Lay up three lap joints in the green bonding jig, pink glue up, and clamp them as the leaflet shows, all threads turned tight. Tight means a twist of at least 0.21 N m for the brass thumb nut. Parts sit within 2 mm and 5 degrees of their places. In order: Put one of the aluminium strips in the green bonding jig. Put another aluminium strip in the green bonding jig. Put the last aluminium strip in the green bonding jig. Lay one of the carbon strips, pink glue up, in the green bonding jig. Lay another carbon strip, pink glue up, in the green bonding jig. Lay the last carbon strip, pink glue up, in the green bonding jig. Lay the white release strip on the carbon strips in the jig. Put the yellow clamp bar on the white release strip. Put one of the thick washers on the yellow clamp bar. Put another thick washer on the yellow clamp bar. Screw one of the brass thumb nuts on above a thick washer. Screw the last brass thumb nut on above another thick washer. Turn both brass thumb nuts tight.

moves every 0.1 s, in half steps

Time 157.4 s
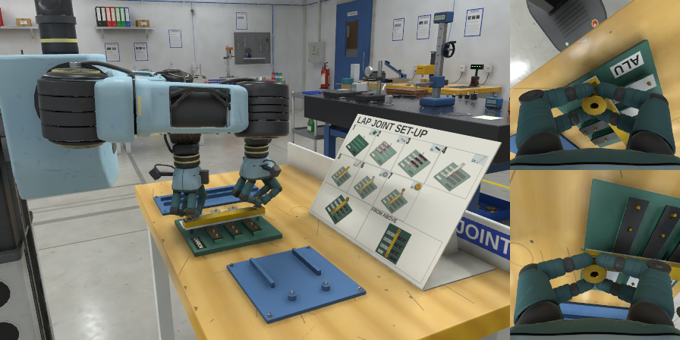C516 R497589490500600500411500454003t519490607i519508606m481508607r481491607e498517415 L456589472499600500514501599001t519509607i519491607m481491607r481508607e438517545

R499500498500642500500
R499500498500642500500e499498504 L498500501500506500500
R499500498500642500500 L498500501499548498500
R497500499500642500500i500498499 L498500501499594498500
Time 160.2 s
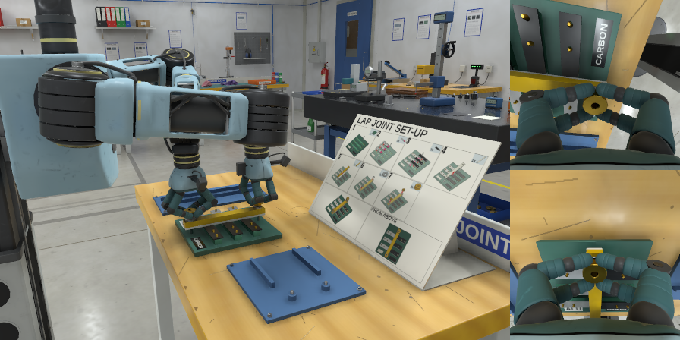C516 R497589490500600500540500408003t519490607i519509607m481508607r481492607e498521415 L456589472500600500414500448001t519509608i519492607m481491607r481508608e441503540

R498500501500482500500t500494502i500507502m500507502r500493502 L497498503500620500500
R498500501500442500500i500507503m500507503r500493503 L497500503500622500500e501486496
R498500501500400500500t500495501i500506502m500506502r500494502 L499500503498622501500
R498498501500372500500t500498501i500503501m500503501e500494500 L499500503498622501500
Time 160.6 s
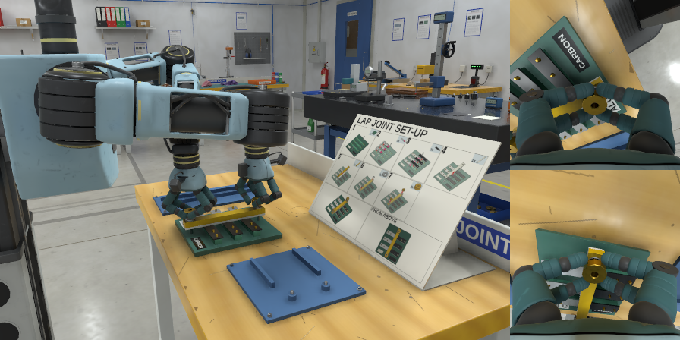C516 R497589490500600500558500419014t519484609i519515609m481514609r481485609e498521415 L456589472500600500402500518001t519509608i519492607m481491607r481508608e442501539

R498498501500362500500t500500501i500501500m500501500r500499500 L499498503498622501500t500497499i500505498m500505498r500496497
R498498501500360500500t500501500e500492500 L499498503499622498500
R498498501500358500500 L499500503499614498500
R498498501500358500500 L499500503500580500500t500500499i500502498m500502498r500499498
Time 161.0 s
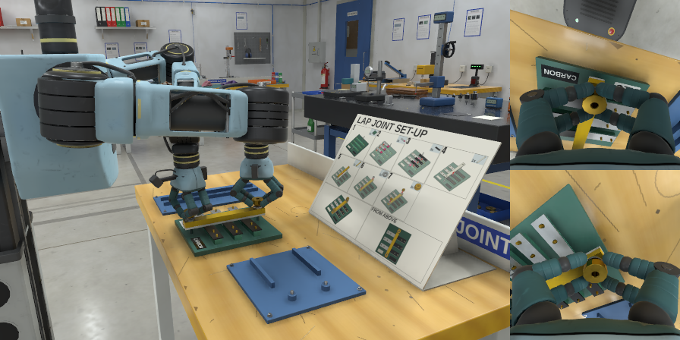C516 R497589490500600500599500489017t519484609i519517609m481516609r481483609e498519415 L456589472500600500439500579001t519508608i519491608m481492608r481508608e442500539

R497498499501358502500e501494502 Lt500504500i500497500m500496500r500504500
R497500499501360502500 L498500501500506500500t500507501i500493501m500493501r500508501
R498498501500360500500 L498500501500484500500t500507501i500493501m500493501r500508501
R498498501500360500500 L498500501500442500500t500505501i500494501m500494501r500507501
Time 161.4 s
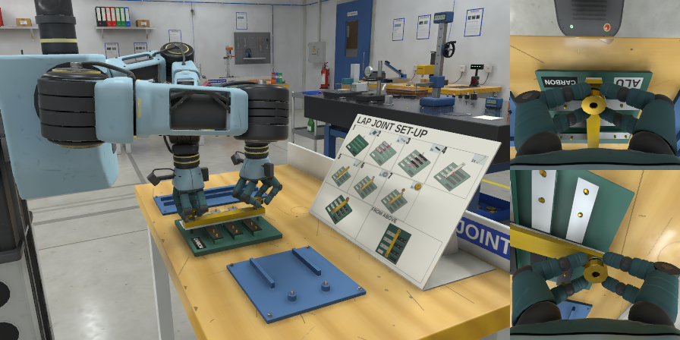C516 R497589490500600500565500576017t519484609i519517609m481516609r481483609e498519415 L456589473500600500458500591012t519514609i519486608m481486609r481514608e442500539

R499498498500358500500e499496503 L498498501500400500500i500495502m500496501r500503501e498502501
R499500498500358500500 L497498499500372500500i500498501m500499500
R499498498500358500500 L497498499500362500500t500499500i500500501r500499500
R497498499500360500500e499498503 L499498498500360500500t500499500i500501500m500501500
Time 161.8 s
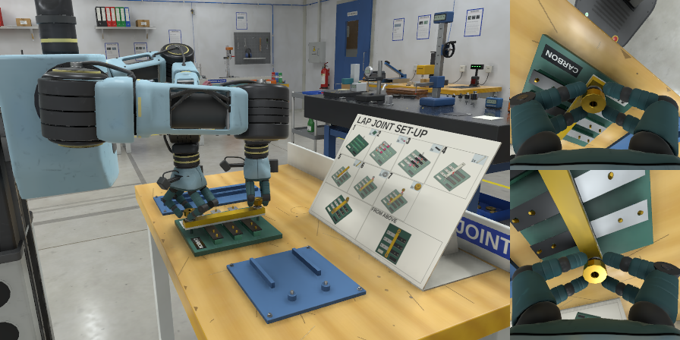C516 R497589490500600500494500600017t519484609i519517609m481516609r481483609e498518415 L456589473500600500415500553018t519517609i519483610m481483609r481517609e442500540

R497498499500360500500 L499498498500358500500
R497498499500360500500 L499498498502358499500
R499498498500358500500e499498504 L497500499502358499500
R499498498500358500500 L497500499500358500500
